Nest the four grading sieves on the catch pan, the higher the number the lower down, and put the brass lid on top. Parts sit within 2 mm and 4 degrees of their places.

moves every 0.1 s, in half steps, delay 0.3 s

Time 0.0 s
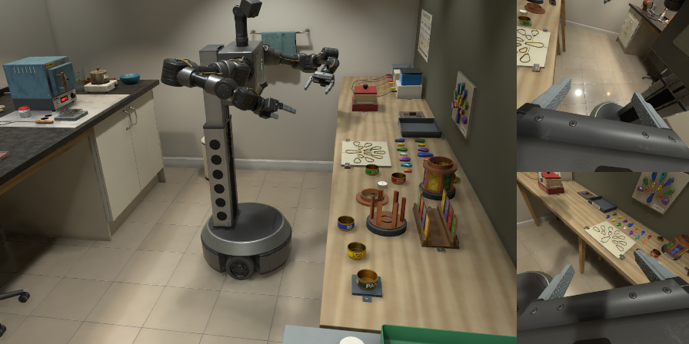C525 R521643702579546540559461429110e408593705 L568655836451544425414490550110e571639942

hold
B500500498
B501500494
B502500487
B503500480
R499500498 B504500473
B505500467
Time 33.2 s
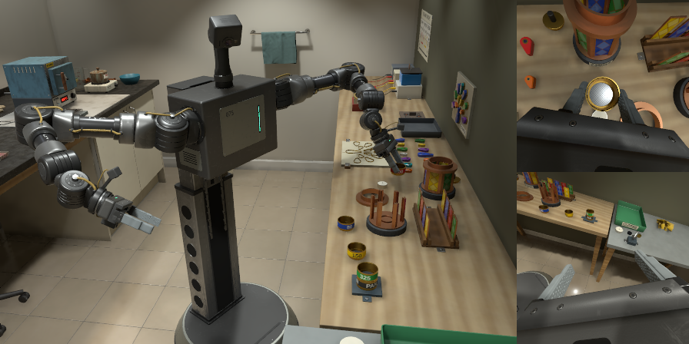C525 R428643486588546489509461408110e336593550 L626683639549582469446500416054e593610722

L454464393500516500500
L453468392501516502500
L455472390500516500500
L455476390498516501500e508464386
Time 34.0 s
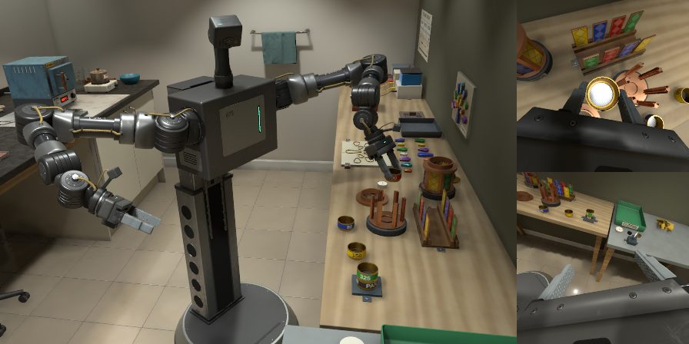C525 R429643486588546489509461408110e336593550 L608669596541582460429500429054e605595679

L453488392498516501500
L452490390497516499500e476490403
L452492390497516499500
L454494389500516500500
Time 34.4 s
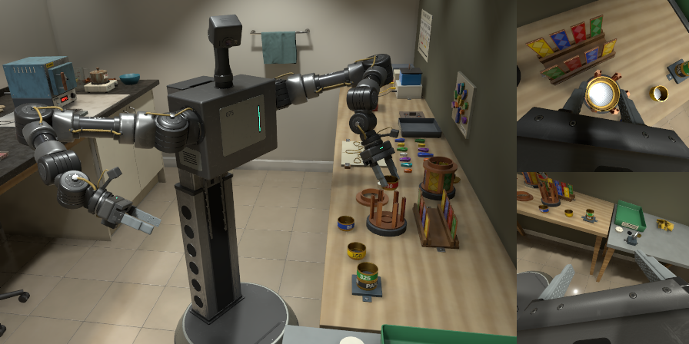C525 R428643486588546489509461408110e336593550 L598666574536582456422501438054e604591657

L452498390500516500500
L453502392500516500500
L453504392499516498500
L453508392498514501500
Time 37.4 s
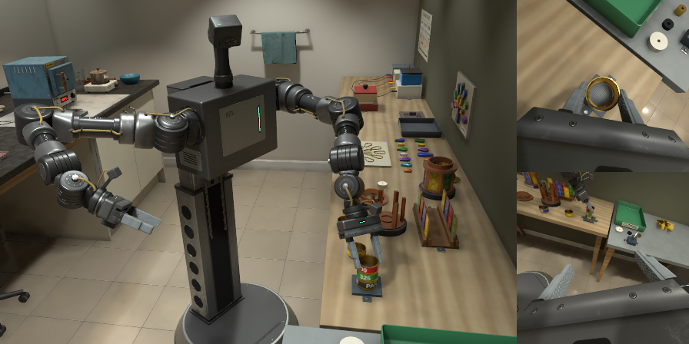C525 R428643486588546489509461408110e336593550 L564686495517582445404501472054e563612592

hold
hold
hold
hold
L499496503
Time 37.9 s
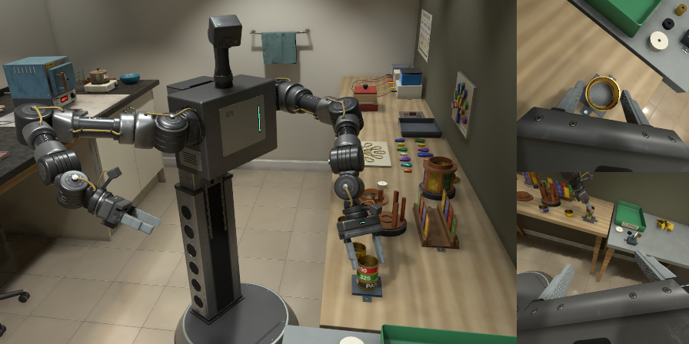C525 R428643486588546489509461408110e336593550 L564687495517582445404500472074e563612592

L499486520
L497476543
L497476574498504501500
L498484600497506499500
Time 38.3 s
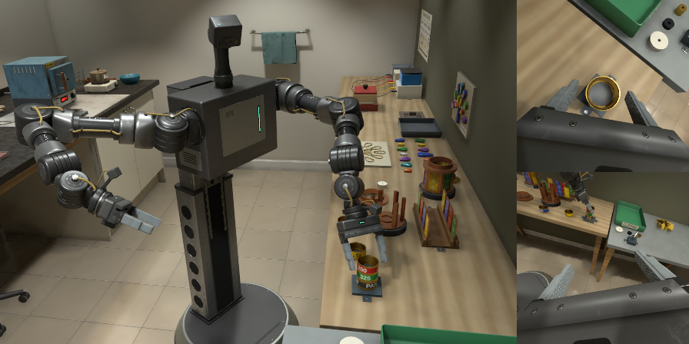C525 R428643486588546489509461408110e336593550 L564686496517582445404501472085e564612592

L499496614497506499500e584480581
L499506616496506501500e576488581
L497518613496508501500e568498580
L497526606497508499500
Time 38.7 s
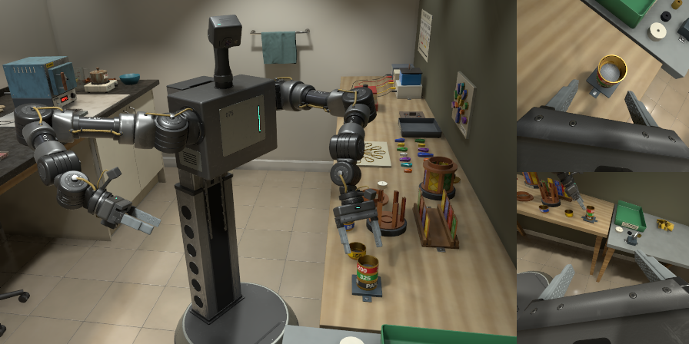C525 R428643486588546489509461408110e336593550 L563682511516581443403501474085e576607602

L498532583
L500532553500504500500
L500522524
L501510509
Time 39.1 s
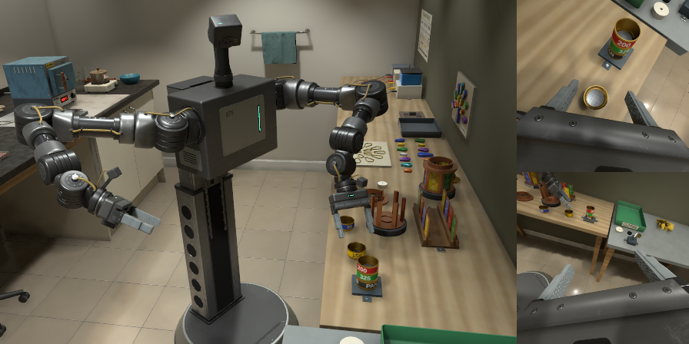C525 R428643486588546489509461408110e336593550 L563686533513579440402500479085e590606617

L499502503
hold
hold
L504524488
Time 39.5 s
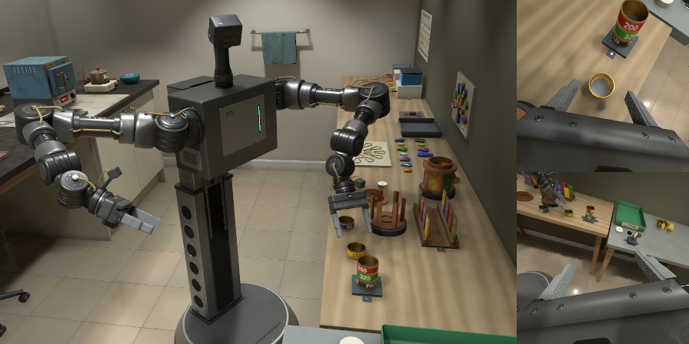C525 R428643486588546489509461408110e336593550 L563689538513579440402500480085e593609622

L506546477
L507558471
L507550474
L504532485
hold
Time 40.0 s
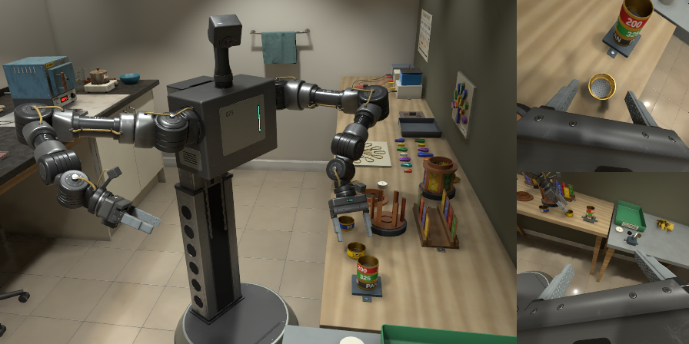C525 R428643486588546489509461408110e336593550 L564694536513579440402500480085e592612621

hold
L499498503498500501500
hold
L500500500
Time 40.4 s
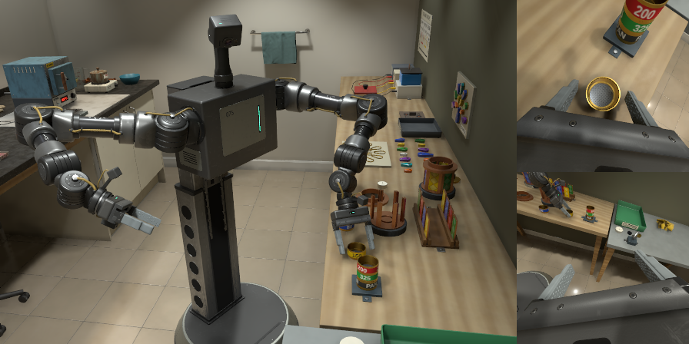C525 R428643486588546489509461408110e336593550 L565701532513579440402500480085e591618619

hold
L500500500500500500461
hold
hold
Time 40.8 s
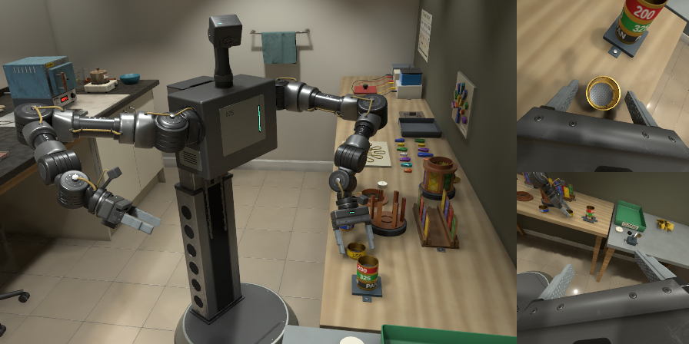C525 R428643486588546489509461408110e336593550 L564701532512579440402500480085e591618620

hold
hold
hold
hold
hold
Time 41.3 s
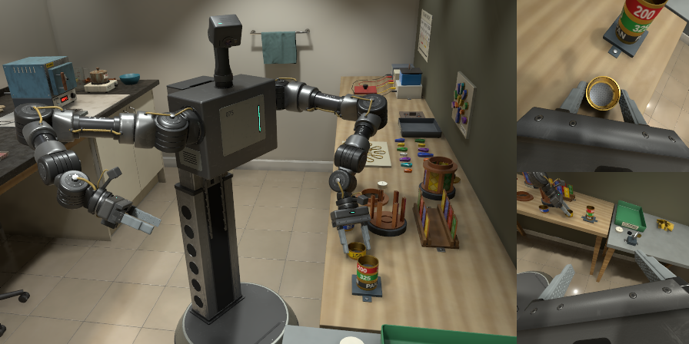C525 R428643486588546489509461408110e336593550 L564701532512579440402500480055e591618620

L501488497
L500470493
L499446481
L500430464
L498422443
L500424428
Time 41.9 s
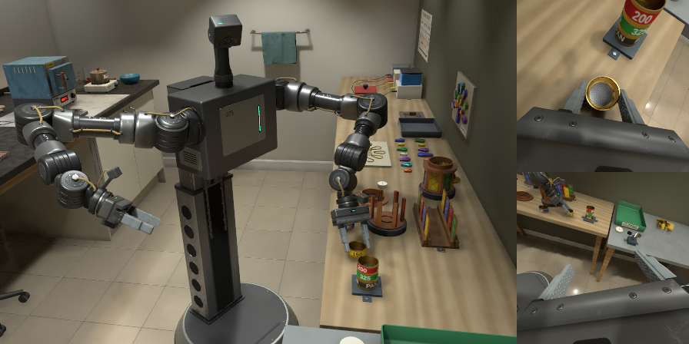C525 R429643486588546489509461408110e336593550 L565698532512579440402500480055e591617619

L498434419e455456448
L500444413
L499456409499500498500
L499470406
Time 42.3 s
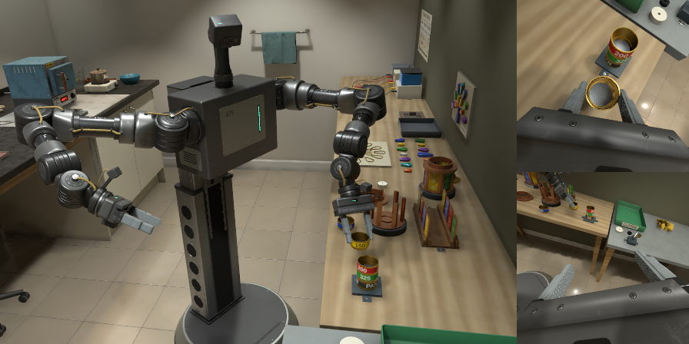C525 R428643486588546489509461408110e336593550 L564684522512579440402500480055e587607613

L500490418
L501508441
L500516468
L502510489
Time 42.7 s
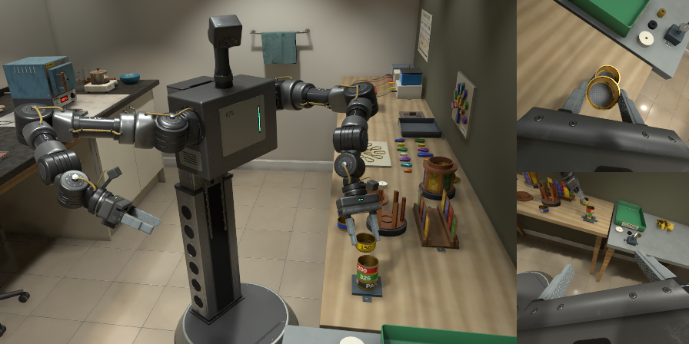C525 R428643486588546489509461408110e336593550 L564675504512579440402500480055e576603602

L502504499
hold
hold
hold
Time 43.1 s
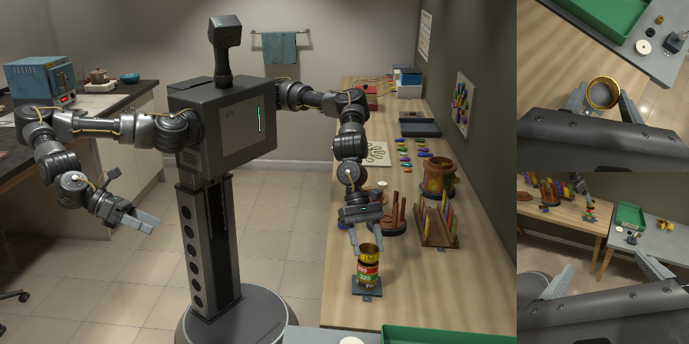C525 R428643485588546489509461408110e336593550 L564677495512579440402500480055e569606596

L501506502
L501510502
L501510502
L500508500
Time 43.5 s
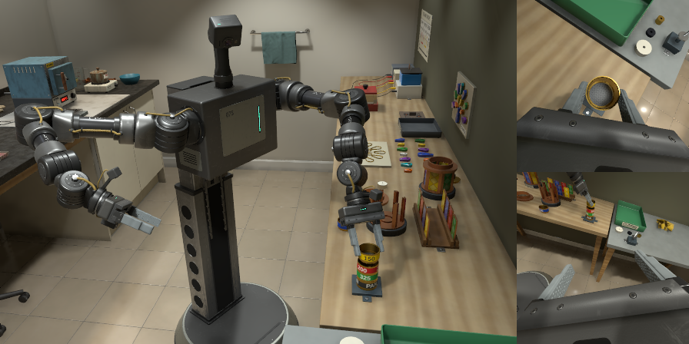C525 R428643486588546489509461408110e336593550 L564677495513579440402500480055e569606596

L498508501
L498508501
L501506502
L501506502
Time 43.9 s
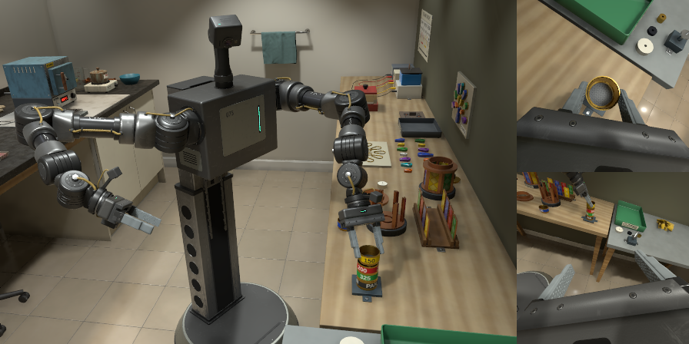C525 R428643486588546489509461408110e336593550 L564679495512579440402500480055e569607596

hold
L500504500
hold
L500500500
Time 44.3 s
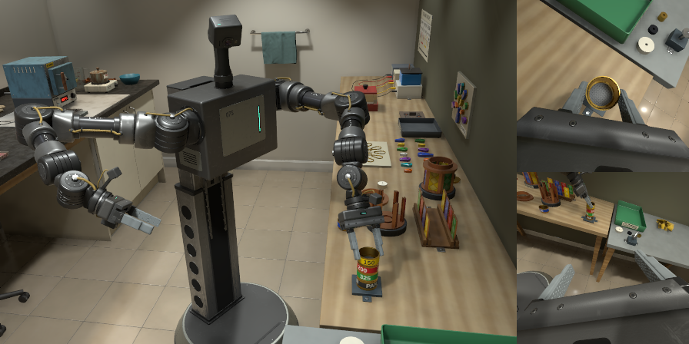C525 R428643486588546489509461408110e336593550 L564680496512579440402500480055e569608596

hold
L500500500500500500530
hold
hold
hold
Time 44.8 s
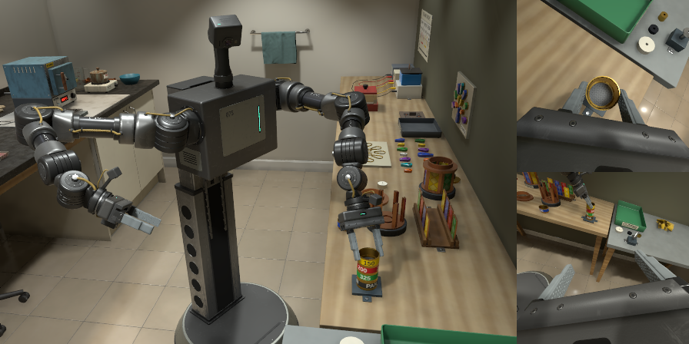C525 R428643486588546489509461408110e336593550 L564680495512579440402500480055e569608596

hold
hold
L500494514
L500486536
L500482568
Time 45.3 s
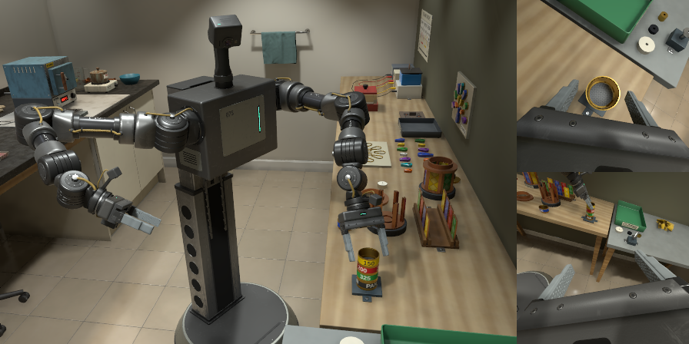C525 R428643486588546489509461408110e336593550 L564680495512579440402500480085e569609596

L497486596501502502500
L498496615503504501500
L500502621503504501500e567480578
L499506624503504501500e561480580
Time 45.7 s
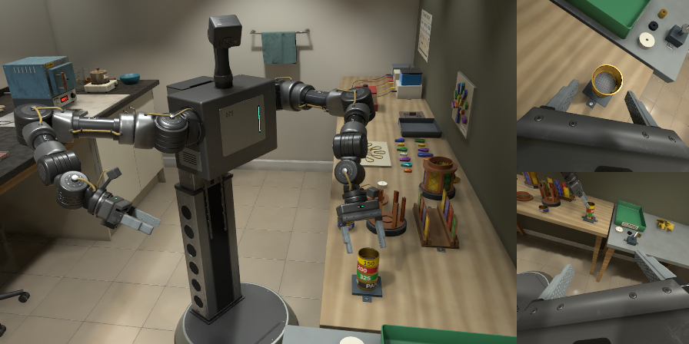C525 R428643485588546489509461408110e336593550 L564678504513579440402500480085e575606600

L498510622504504502500e554490577
L496514623504506502500e551500579
L498514622504506502500e545502578
L498518622e540502577
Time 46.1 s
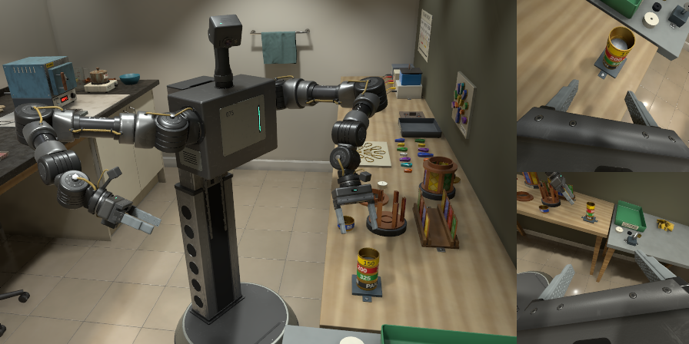C525 R428643486588546489509461408110e336593550 L563678528511579440402500482085e588602616

L498520622504504499500
L498524619504504499500
L499526616503504501500
L500532604503504501500
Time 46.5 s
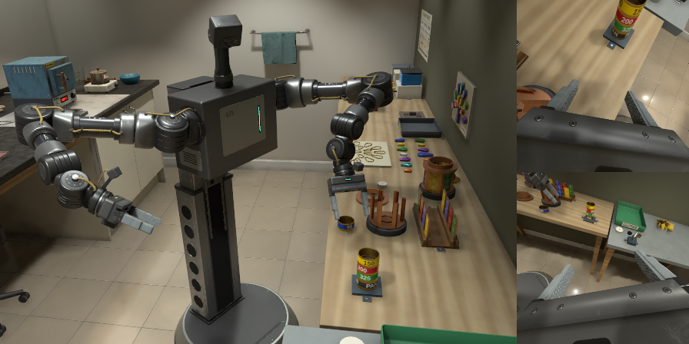C525 R429643486588546489509461408110e336593550 L563681553509580441401500485085e598602632

L499532578
L499526544503502501500
L498514518
hold
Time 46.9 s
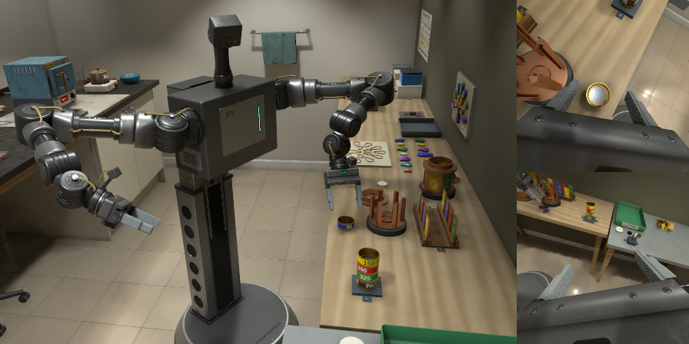C525 R428643486588546489509461408110e336593550 L563687575507582443401500488085e604606649

L500500500
hold
hold
hold
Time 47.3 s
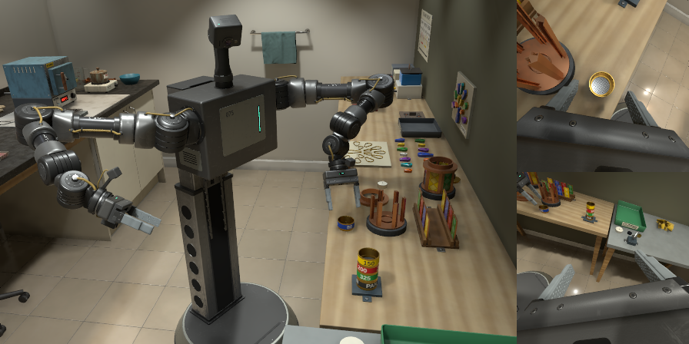C525 R428643485588546489509461408110e336593550 L562689578507582443401500489085e605609653

L503524486
L505548475e501542487
L504560471
L504552473
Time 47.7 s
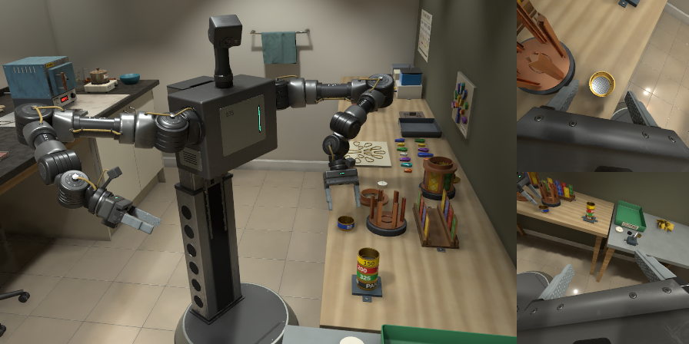C525 R428643486588546489509461408110e336593550 L563689578507582443401500489085e605609653

L500532483
hold
hold
hold
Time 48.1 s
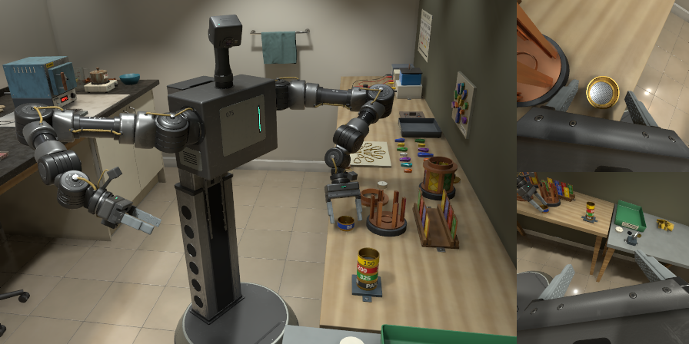C525 R429643486588546489509461408110e336593550 L563700573506582444401500489085e605618650

hold
L503500501500500500461
hold
hold
hold
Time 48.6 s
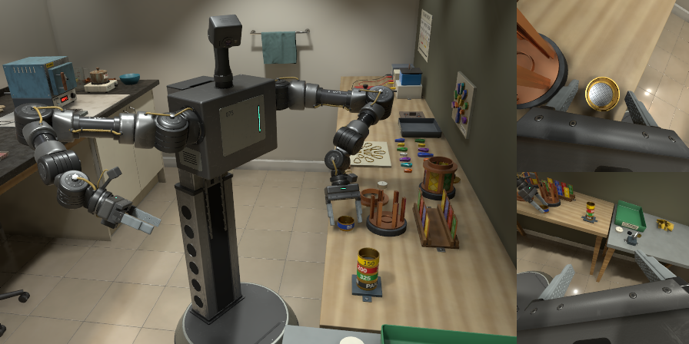C525 R428643486588546489509461408110e336593550 L563701572507582443401500489085e604619650

hold
hold
L498490494
L500472483
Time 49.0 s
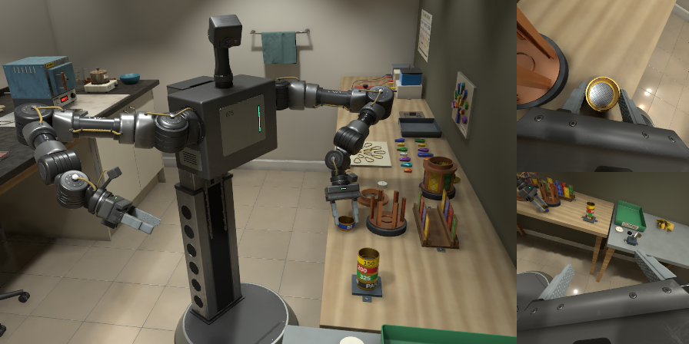C525 R428643486588546489509461408110e336593550 L564701572507582443401500489056e605619650

L500454461
L501444437500498500500
L499440416500496500500
L499442406500496500500e470444424
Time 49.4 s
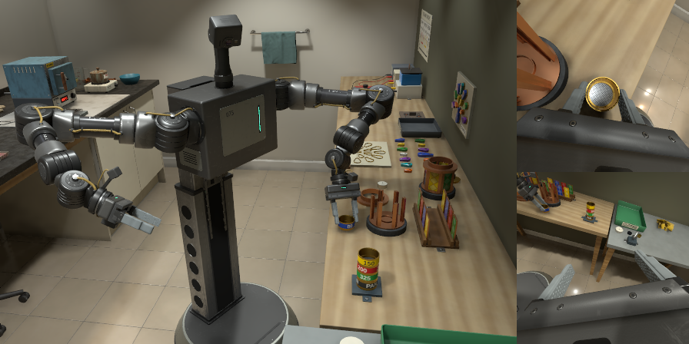C525 R429643486588546489509461408110e336593550 L564698571507582443401500489055e604617649

L500448403500496500500
L502452402
L502454402500496500500
L501454398
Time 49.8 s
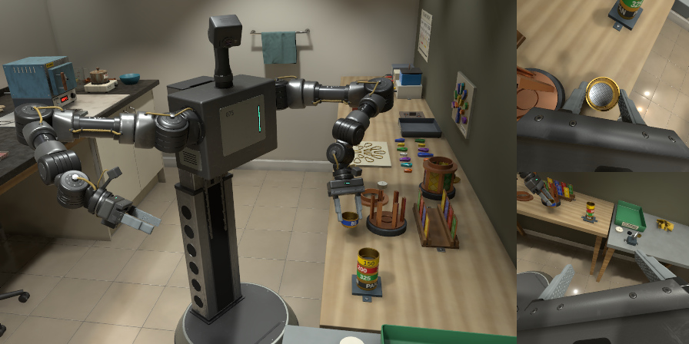C525 R428643486588546489509461408110e336593550 L564687556507582443401500487055e600607636

L501460398499496498500
L502462395497496499500
L502466395
L502470395500496500500
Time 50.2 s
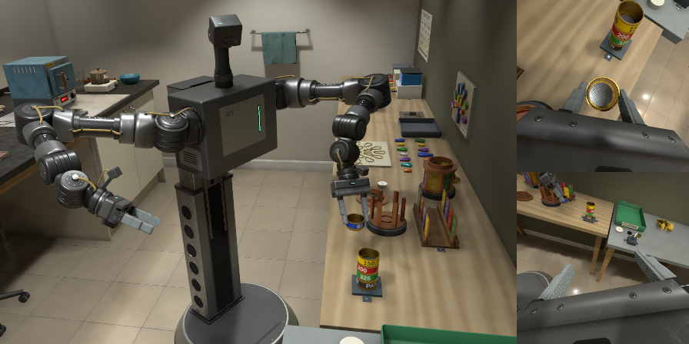C525 R429643486588546489509461408110e336593550 L564678536509583444401500485055e593601622

L503476397499496498500
L501482398499496498500
L500494411
L501508434
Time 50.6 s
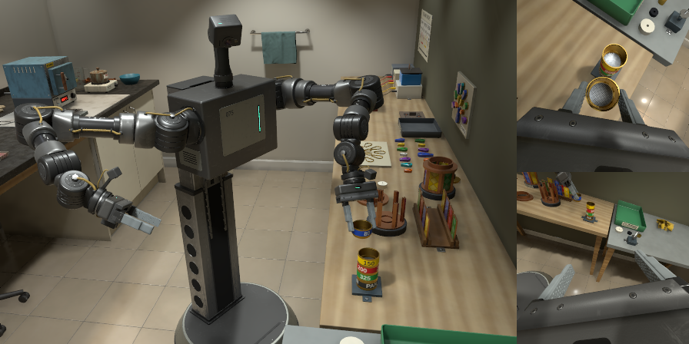C525 R428643486588546489509461408110e336593550 L564671515510582444402500482055e582599608

L503514462
hold
L502502499
hold
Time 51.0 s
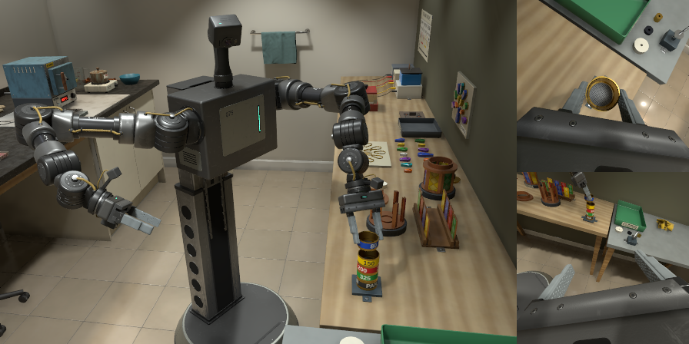C525 R428643485588546489509461408110e336593550 L564670497511582444402500481055e568600595

hold
hold
L500504500
L501510502
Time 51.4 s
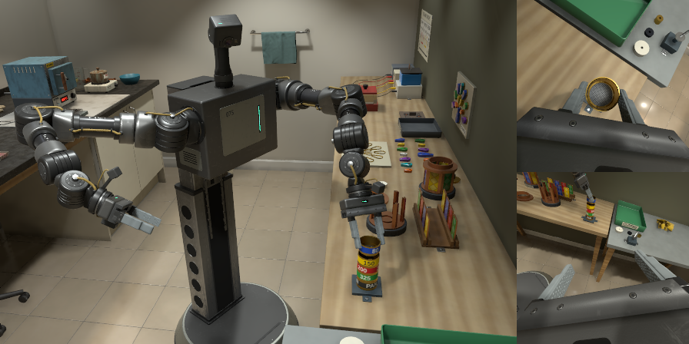C525 R429643486588546489509461408110e336593550 L564671495511582444402500480055e566602594

L501510502
L501510502
L500508500
L500508500
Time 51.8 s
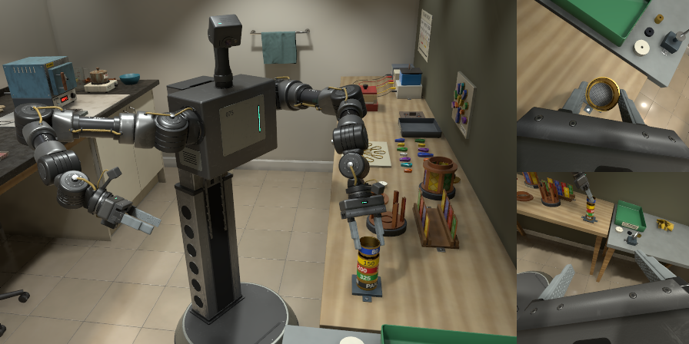C525 R428643486588546489509461408110e336593550 L564672495511582444402500481055e566602594

L500506500
L501506502
L501504502
hold
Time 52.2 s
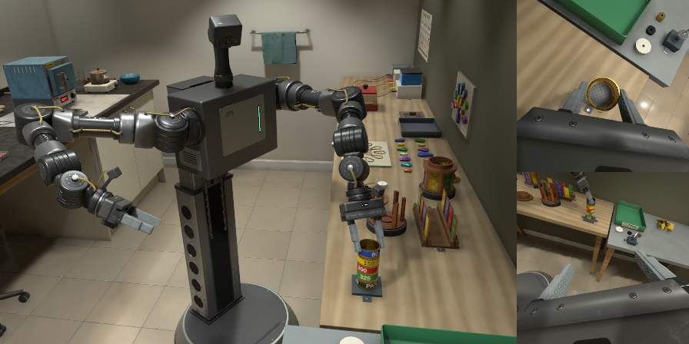C525 R428643486588546489509461408110e336593550 L564674495511582444402500481055e566604594

hold
L500502500500500500530
hold
hold
hold
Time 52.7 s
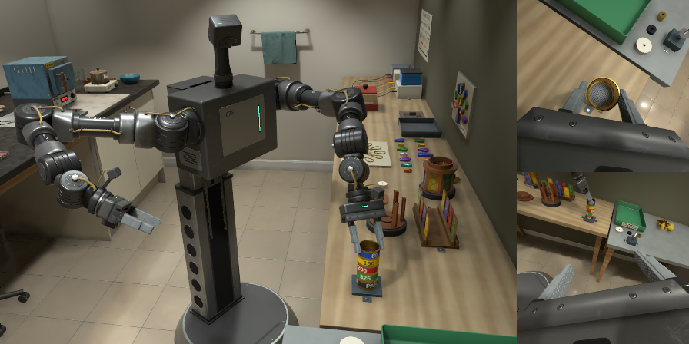C525 R428643486588546489509461408110e336593550 L564674495511582444402500481055e566604594

hold
hold
L502488506
L503468512
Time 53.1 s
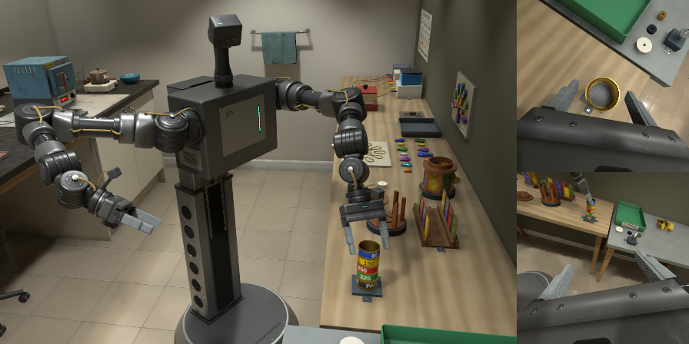C525 R428643486588546489509461408110e336593550 L564675495511582444402500481085e566604594

L513446530
L526434553
L540432577500498500500e565444567
L549440587498494501500e568446580
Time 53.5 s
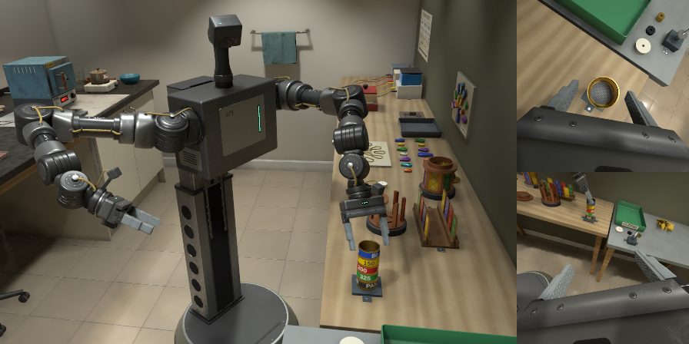C525 R428643485588546489509461408110e336593550 L564671497511582444402500481085e567603595

L554452594498492501500
L558460596500492500500
L560466597501492502500
L562472598501490502500
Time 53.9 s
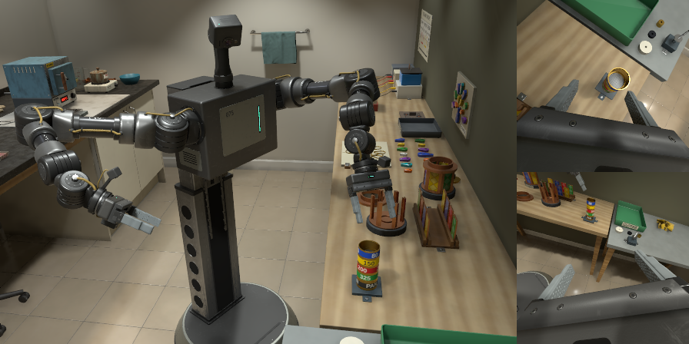C525 R428643486588546489509461408110e336593550 L572658511513581443402500478085e578592607

L563476600500490500500
L563480600500490500500
L565482601500490500500
L564486599500490500500e534492600
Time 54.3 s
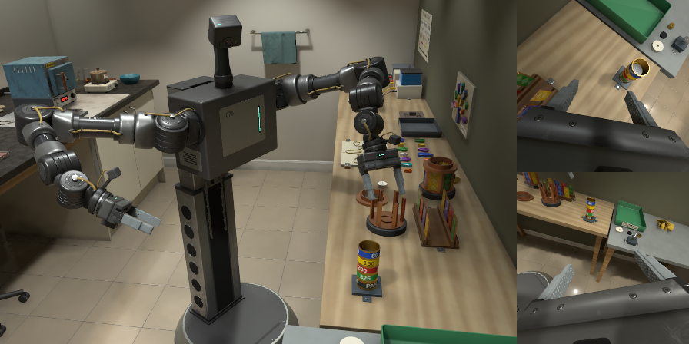C525 R428643486588546489509461408110e336593550 L584652531516581444404500472085e591587625

L564488599500492500500e527492600
L564490599500492500500
L564492599500490500500
L565492596500490500500
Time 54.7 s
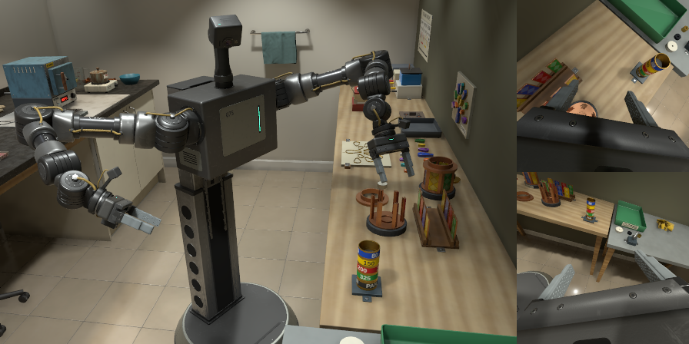C525 R428643486588546489509461408110e336593550 L597648551520581445406500465085e599585645

L566494598500490500500
L566498598500490500500
L566500598500490500500e498514598
L566502598500492500500e493514594
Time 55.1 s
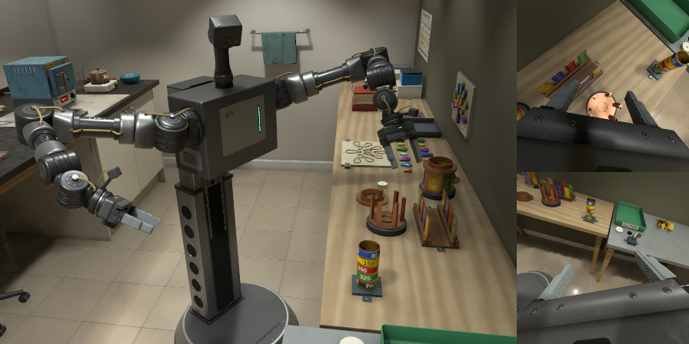C525 R428643486588546489509461408110e336593550 L610646570524581446409500460085e603586666

L568502597499492498500
L567506595499490498500
L567508595500490500500
L567510595500490500500
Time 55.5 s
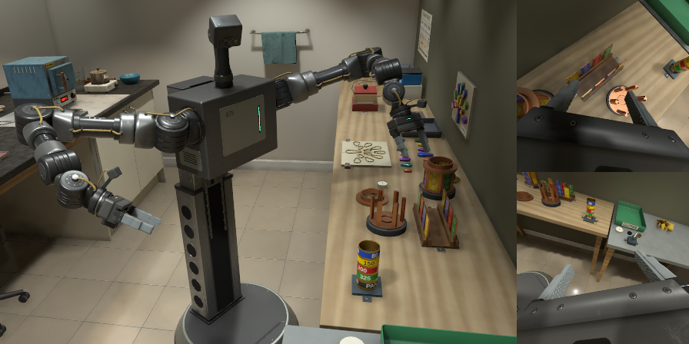C525 R428643486588546489509461408110e336593550 L624646590527580447411500454085e603589686

L569512596500490500500
L568516597500490500500
L569518596499490498500
L569520596499490498500e479520551
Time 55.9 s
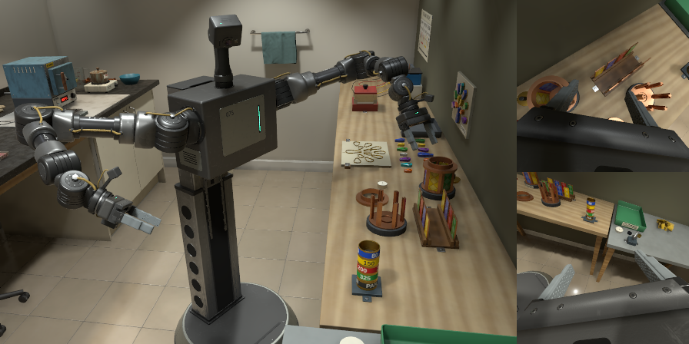C525 R428643486588546489509461408110e336593550 L637648609531580448415500448085e600595702

L570524593499490498500e480516542
L571526592500490500500
L570534590500490500500
L570538586499490498500
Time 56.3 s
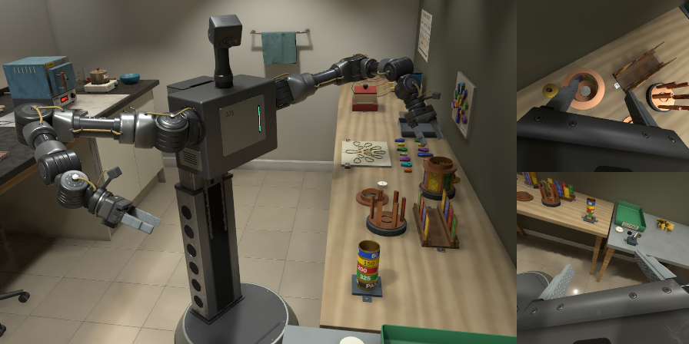C525 R429643486588546489509461408110e336593550 L651652628535579450418500443085e596600714

L570548583499490498500
L569552577499490498500
L567566568
L562580552502494499500
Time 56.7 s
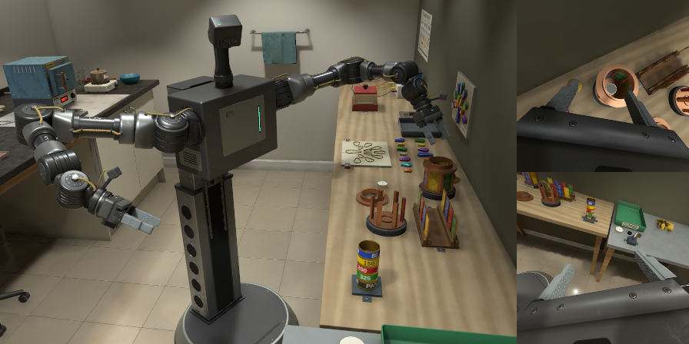C525 R428643486588546489509461408110e336593550 L665659646538579452422499437085e593604720

L552592530
L537594504
L520584487
L507560481
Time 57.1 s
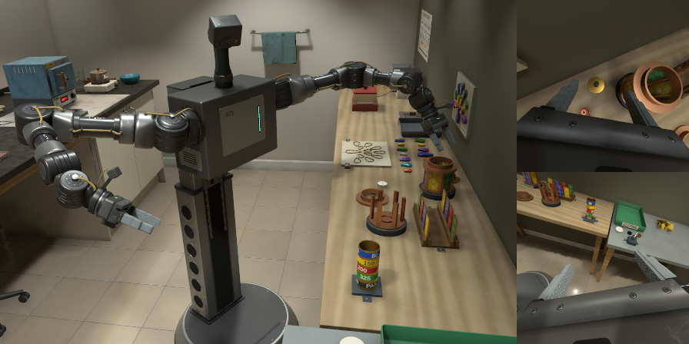C525 R428643486588546489509461408110e336593550 L678673659540579454425500434085e594608719

L499534484
hold
hold
hold
